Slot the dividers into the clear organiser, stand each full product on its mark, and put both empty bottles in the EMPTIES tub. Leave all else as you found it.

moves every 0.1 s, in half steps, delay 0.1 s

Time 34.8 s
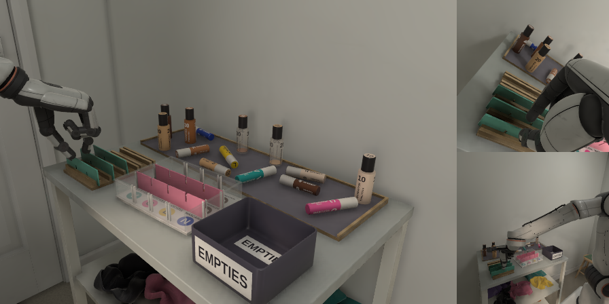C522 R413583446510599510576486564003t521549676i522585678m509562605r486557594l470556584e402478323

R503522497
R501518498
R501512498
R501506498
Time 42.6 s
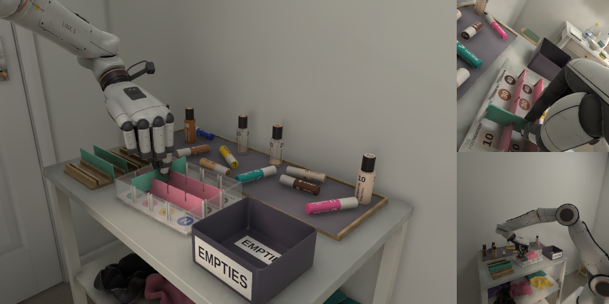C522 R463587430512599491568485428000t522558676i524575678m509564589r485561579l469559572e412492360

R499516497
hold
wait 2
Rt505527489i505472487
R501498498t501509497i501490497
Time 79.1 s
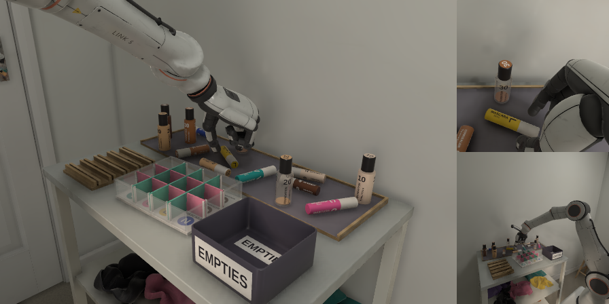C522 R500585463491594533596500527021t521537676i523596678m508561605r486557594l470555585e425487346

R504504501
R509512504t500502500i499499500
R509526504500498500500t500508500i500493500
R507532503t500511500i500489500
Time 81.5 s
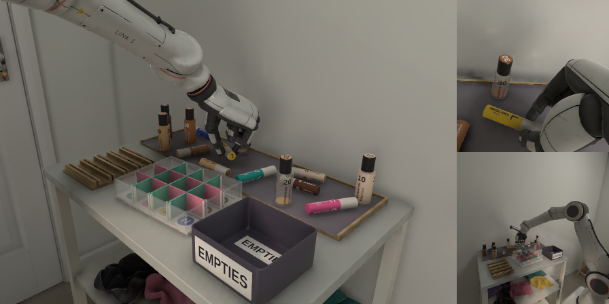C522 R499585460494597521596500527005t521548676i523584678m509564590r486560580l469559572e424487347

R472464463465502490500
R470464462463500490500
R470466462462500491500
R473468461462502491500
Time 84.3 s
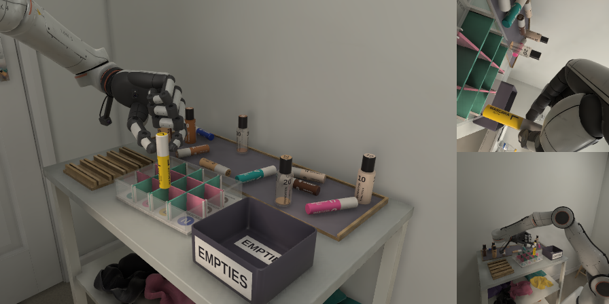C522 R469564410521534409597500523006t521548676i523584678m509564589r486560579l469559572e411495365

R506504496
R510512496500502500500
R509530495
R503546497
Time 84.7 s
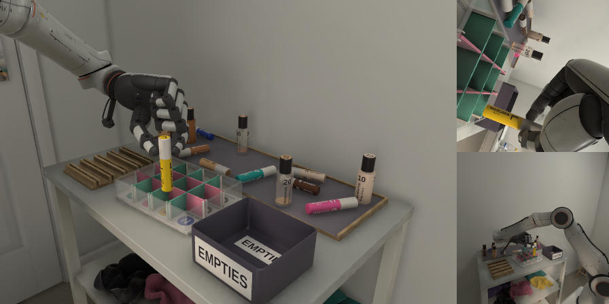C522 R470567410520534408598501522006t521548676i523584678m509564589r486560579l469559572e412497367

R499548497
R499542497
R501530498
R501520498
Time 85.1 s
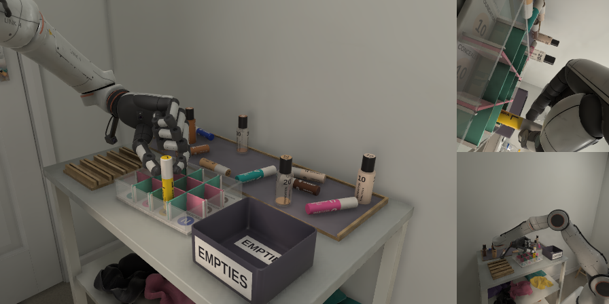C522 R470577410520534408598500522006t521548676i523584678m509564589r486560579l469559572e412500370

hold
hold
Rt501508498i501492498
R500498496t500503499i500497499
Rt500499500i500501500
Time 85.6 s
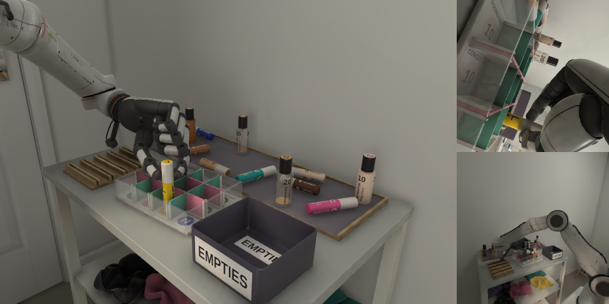C522 R470578410521534408598500522006t520548676i522585678m509564589r486560579l469559572e412500370

Rt500499500i500501500
Rt500498500i500502500
R499496497t501498500i500502500
R499490497t501494500i500506500m500499502r500499502l500499502
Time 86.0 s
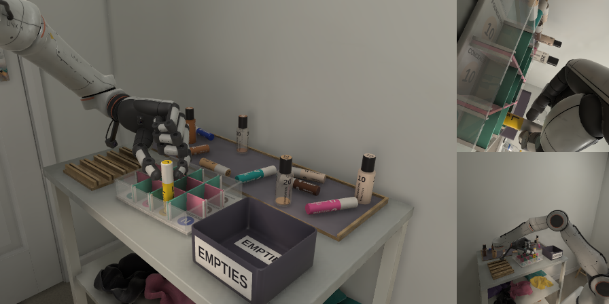C522 R470577410521534408598500522010t520544676i522588678m509564589r486560579l469559572e412500370

R501480498t501489500i499511500m500501505r500496504
R501462498502500501500t500490500i499511500m500500507r500498508l501497507
R503444499504498501500m500496508r500499506l501499504
R504430501508496501500m500498509r500500504l501498507
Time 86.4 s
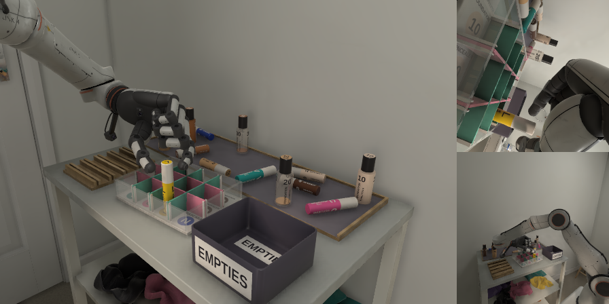C522 R470570410521536409597501523026t521534676i521599678m509562597r486558587l469557578e412497367

R506424507514496503500m500500507r500500503l501499506
R509436514521494506500m500502505r500500503
R514454519527490507500m500500503r500500503
R517478522531488508500r500500503l500500501
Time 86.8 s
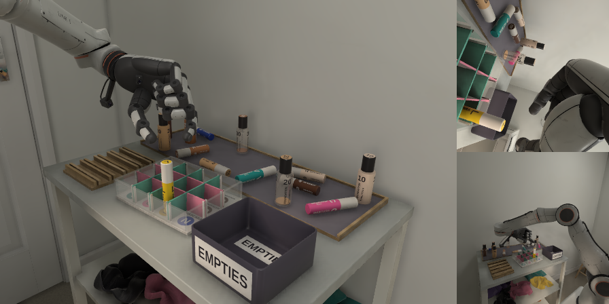C522 R472558414524550417596500528027t520533676i521600678m509562605r486557591l470556584e411490358

R518496520532488511500i500498500r500500503
R518506520534488512500t501502500i500497500m500500499r500500501
R520510521536486512500t501501500i500499500m500501500r500500501
R520510521536486512500t501502500i500498500l501500500
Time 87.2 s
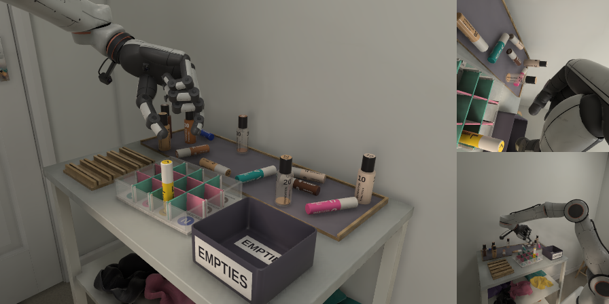C522 R476560421526570433593501537025t521535676i522599678m509562605r486557593l469556584e411486349

R518510520533488513500t501505499i501494499m500500497r500500497l501500497
R518510520535488514500t500499500i500499500m500500501r500500501l501500500
R520510521535488516500t500503500i500496499m500500499r500500499l500500499
R520510521535486516500t500498501i499501500m499500502r500500502l500500502
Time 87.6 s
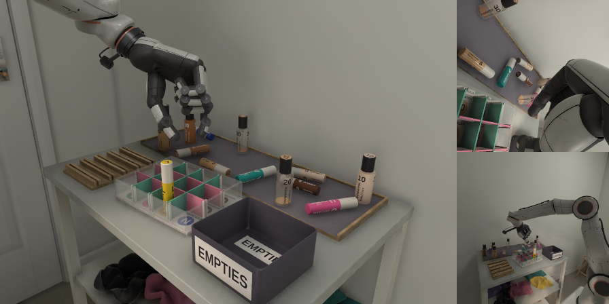C522 R480563427522586454589501545022t522536676i522596678m509562604r486557593l470556583e412482340

R522512520535486516500t500503500i500497500m500500499r500500499l500500499
R522512520534488518500t500499500i500501500m500500501r500500501l500500501
R522514520533488520500t500499500i500502500m500500501
R522516520531488519500
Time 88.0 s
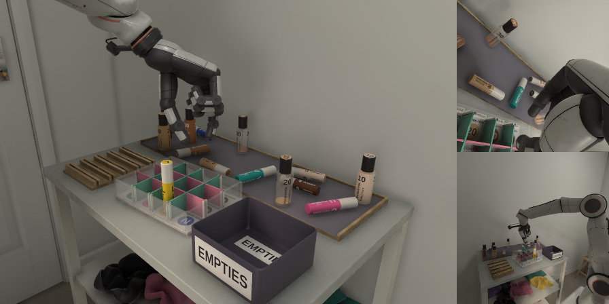C522 R485567434511597480584501554022t521536676i522596677m509562605r486557593l470556584e412480332

R523516518531488519500t500500501i499501501
R522516520531488519500t500503500i500498500
R522516520530488521500t500501500i499500500
R522516520530488521500i500499500
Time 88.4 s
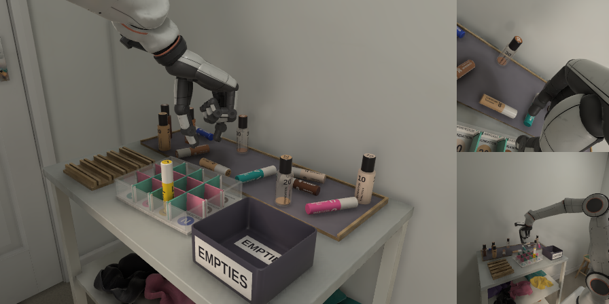C522 R488571440497600502578501562020t522538676i522597678m509562605r486557593l469556584e415480329

R523518518529488520500
R522522515525490519500t500502500i500498500
R520530515522492520500t500500501i500499500
R518538514519492516500t500499500
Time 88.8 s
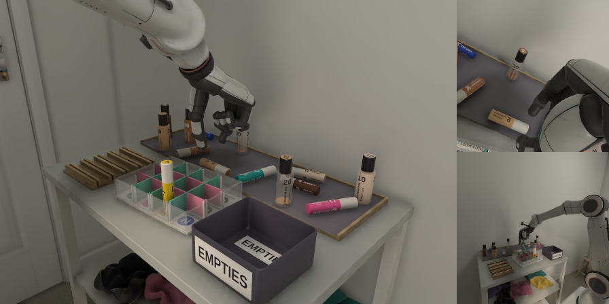C522 R492576446482597518573501568020t522538677i522596678m509562605r486557593l469556584e420481331

R515546510516494513500t500499500
R509546506512498509500
R504534501507500505500
R501520498
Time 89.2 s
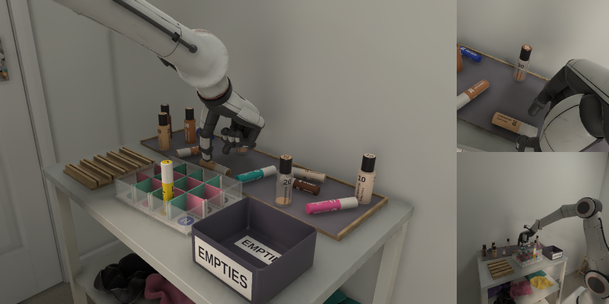C522 R494584448476594524572500570021t521537677i522596678m509562605r486557593l469556584e425483335

R499508497
R499502497
hold
hold
R501504503
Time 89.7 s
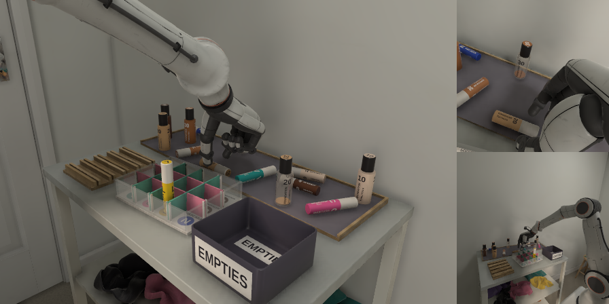C522 R494585448476594525572500569021t521537677i522596678m509561605r486557593l469556584e425483335

R503508508500498500500t500502500i499498500
R504516510t500504499i500496499
R504522510t500502500i500498500
R503524508t500501500i500499500
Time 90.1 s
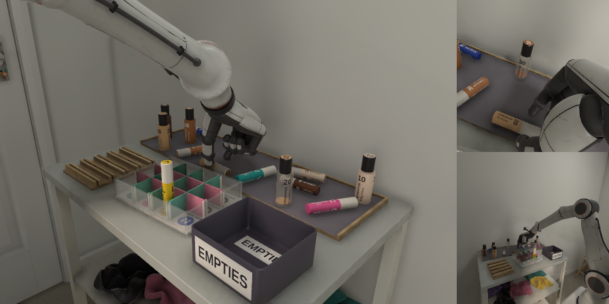C522 R495589450476594524571500570017t522540676i522594678m509561605r486557593l469556584e428485338

R502522501t500504499i500495499m500500498r500500498l501500498
R499516497t500503500i500496500m500500501r499500500l501500500
R499510497t499503500i500492500r500500501
R499506497t500502501i500498501
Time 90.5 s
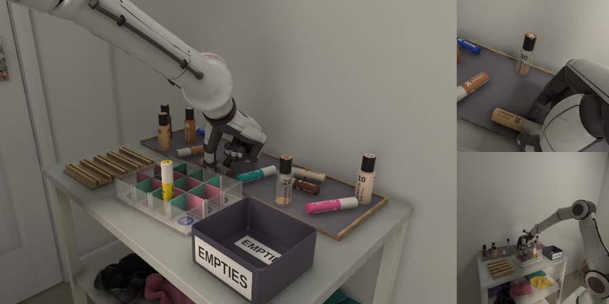C522 R495593450476594524571500570012t521543676i522589678m509561605r486557593l470556584e429485340

Rt500503500i500496500
R501498498t500504500i500497500
Rt500504500i500494500
Rt500501500i500498500
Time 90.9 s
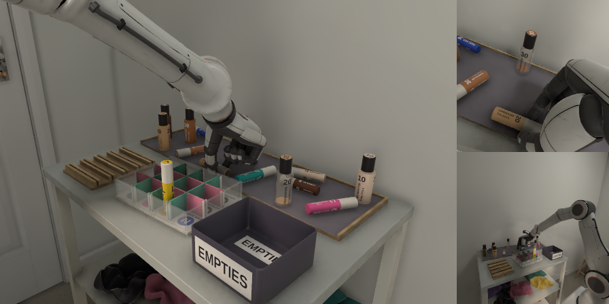C522 R495593450476594524571500570007t521545677i522586679m509561606r486557594l470556584e429486340

Rt500505498i501494497m500500497r500500498l500500499
Rt501510497i502489496m500499495r500500496l500500496
Rt501512496i502489496r500500496l501500496
Rt501512497m500500495r500500496l501501496
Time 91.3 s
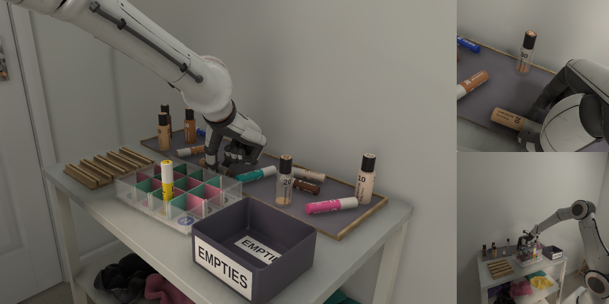C522 R495593450476594524571500570006t521545676i522584678m509561602r486557591l470556582e429486340

Rt501512497m500500495r500500496l501501496
Rm500500495r499500496
Rm500500496r499501496l500501497
Rm500500496r500501496l500501497
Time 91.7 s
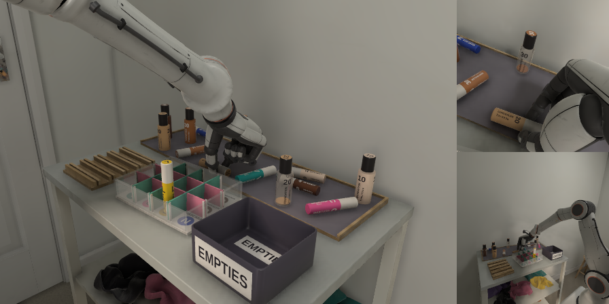C522 R495593450476594524571500570006t521546676i523584678m509561596r486557586l470557577e429486340

Rm500500496r500501496l500501497
Rm500500496r500501497l500501497
R498496499
Rm500502498r499502498l500501498
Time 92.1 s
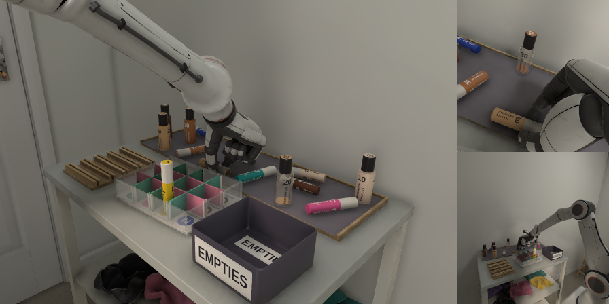C522 R495593450476594524571500570006t521546676i523584678m510562591r486558581l469558573e429486340

hold
hold
R501490498m500501499r500502499
R501480498
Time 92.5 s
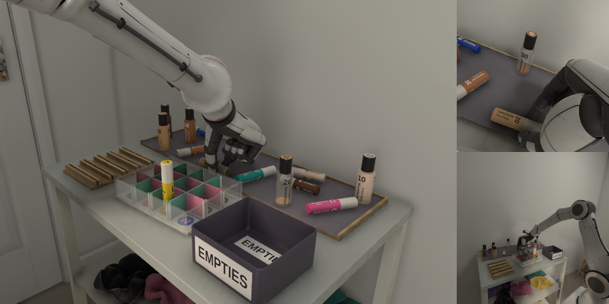C522 R495592450476594524571500570007t521546676i523584678m510564590r486560580l469559572e429485340

R499462497
R495446496497500497500
R488434493491498490500
R480434490484498485500
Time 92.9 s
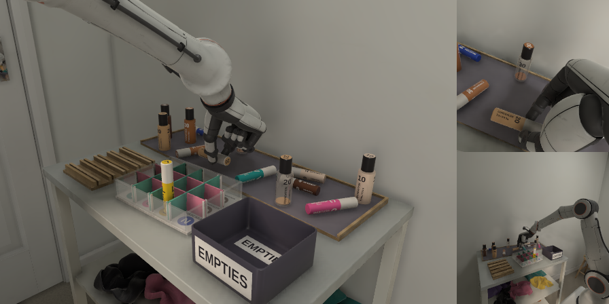C522 R494580449480596520571500570007t521546676i523584678m510564589r486561579l469559572e425483336

R477446488478500480500
R475464488476502475500
R473478487474500474500
R469484485474500474500
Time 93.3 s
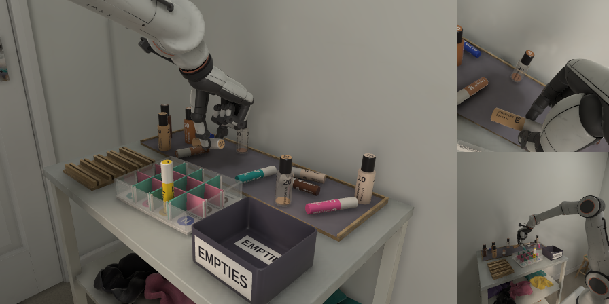C522 R490574446495600505571500570007t521546676i523584678m510564589r486561579l469559572e418481333

R472488484474500474500
R471490486472500474500
R471490486472500474500
R469490485472500474500t502512497i501490497
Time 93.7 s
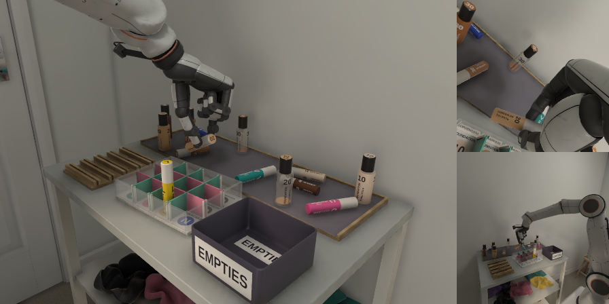C522 R484571442517597483572499570007t521546676i523584678m510564589r486561579l469559572e414480334

R472490484474500474500
R471492486474500474500
R469494485472500474500
R470494484472500474500
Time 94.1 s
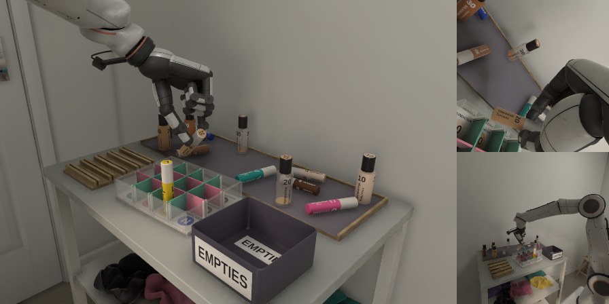C522 R480569438533588467572499570007t522546676i522585678m510564589r486561579l469559572e411481337

R472494484471500475500
R472494484471500475500
R472496484472502474500
R473496483472502474500
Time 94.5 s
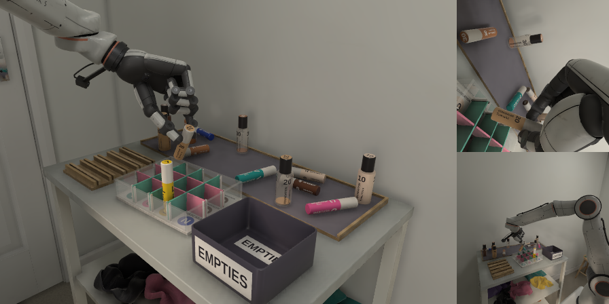C522 R474566434551570449572499570007t522546676i522585678m510564589r486561579l469559572e408483343

R473496483471500475500
R475496481471500475500
R475500481473502476500
R476506484475502477500
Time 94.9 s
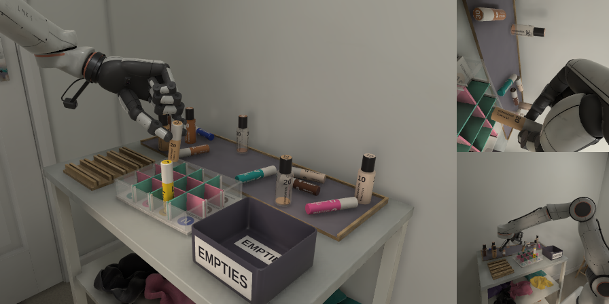C522 R470564430561551439571499570007t522546676i522585678m510564589r486561579l469559572e405486349

R480510485478502480500
R484516485483502484500
R491518490488500491500
R496518494493500495500
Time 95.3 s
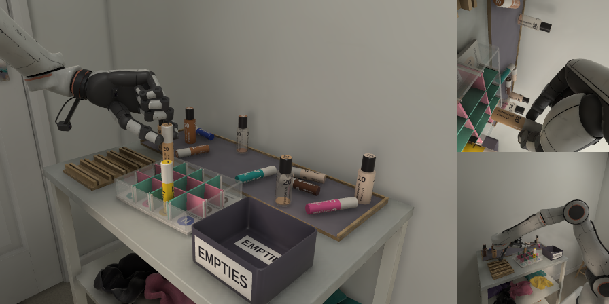C522 R467566428566536434571499570007t522546676i522585678m510564589r486561579l469559572e403488355

R500510496496502499500
hold
hold
R499500497500500500500
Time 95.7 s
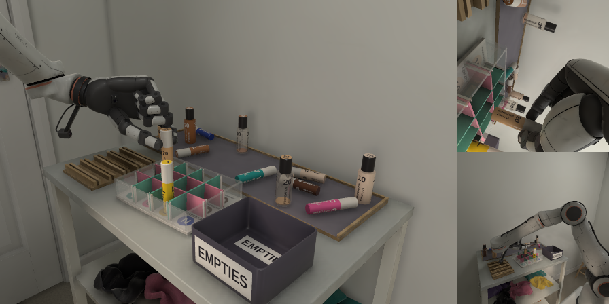C522 R466568428565534432572500569007t522546676i522585678m510564589r486561579l469559572e403489356

hold
R501506498
R501514498501500498500
R501532496499500497500
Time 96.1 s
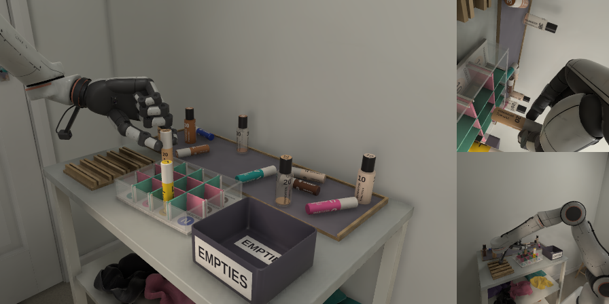C522 R466570428566534432572499569007t522546676i522585678m510564589r486561579l469559572e403490358

R499544497499500497500
R499546497499500497500
R499540497499500497500
R501530496
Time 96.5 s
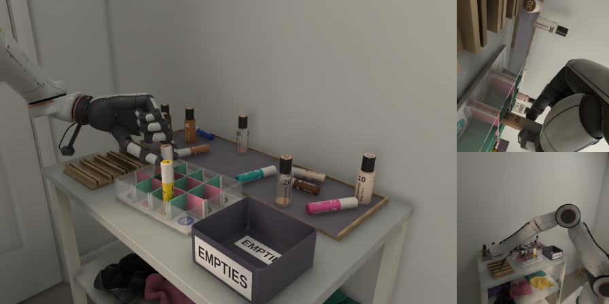C522 R466580427566531432572499569007t522546676i522585678m510564589r486561579l469559572e403493363

R501518498
R501508498
hold
hold
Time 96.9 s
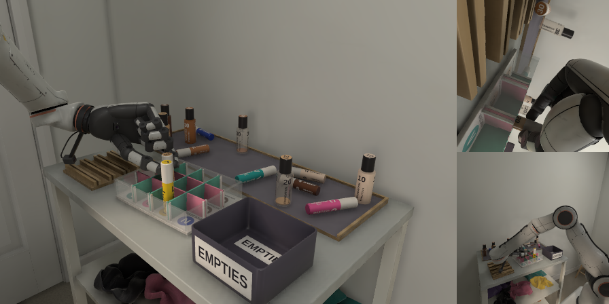C522 R466582427566531432572499569007t521547676i522585678m510564589r486561579l469559572e403494364

Rt501506498i501494498
R499498497t500501500i500499500
Rt500499500i500501500
R501496496t500498500i500501500
Ri500502500
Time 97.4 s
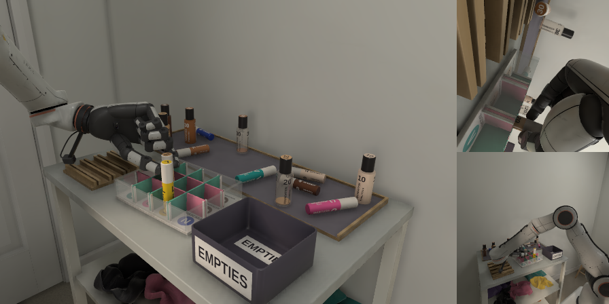C522 R466582427566531432572499569010t521545676i522587678m510564589r486561579l469559572e403494364

R501496498t500498500i499502500
R499492497t500493500i499508500m500500503r500499502l500499502
R501482498t500489500i499512500m500498509r500497509l501497507
R501466498t501491500i500510500m499499506r500499507l501498505
